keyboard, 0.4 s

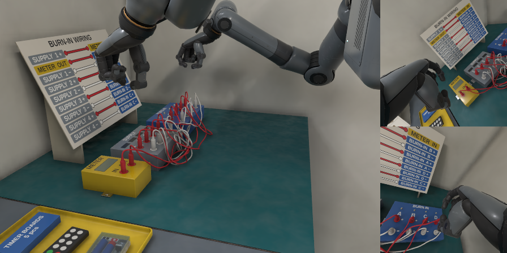R -2 220 1178, -14 99 -10, -76 -4 64, 5, tips 18 31 108, 25 62 109, 6 44 75, -13 40 67. L -130 166 672, 3 99 9, 85 2 -53, 11, tips 17 -27 108, 26 -66 109, 6 -43 74, -13 -40 66. Base. Camera 424, 0 35 94, 100 0 0

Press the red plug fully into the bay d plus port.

R> a6 f37 w40 k1 e12 l1 L> x1
